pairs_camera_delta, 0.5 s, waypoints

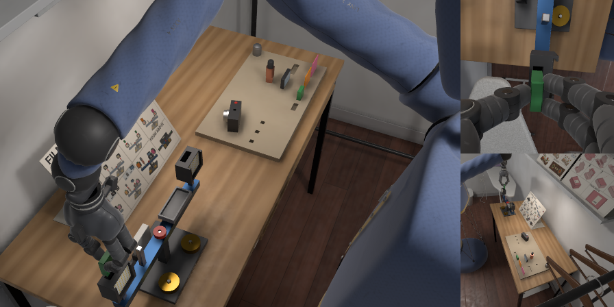R -246 202 992, 0 68 73, 93 28 -25, 8, tips 0 -17 176, 15 14 178, -15 14 178. Base. Camera 1156, 0 -68 -73

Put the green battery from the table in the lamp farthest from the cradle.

position x=+1 y=+2 z=+4 rotation rx=-0.8 ry=+0.9 rz=-0.2 grip=-8 thumb thumb_x=+0 thumb_y=+17 thumb_z=-8 index index_x=+0 index_y=-14 index_z=-6 middle middle_x=+0 middle_y=-14 middle_z=-6 | base forward=+0 left=+0 turn_left=+0.0
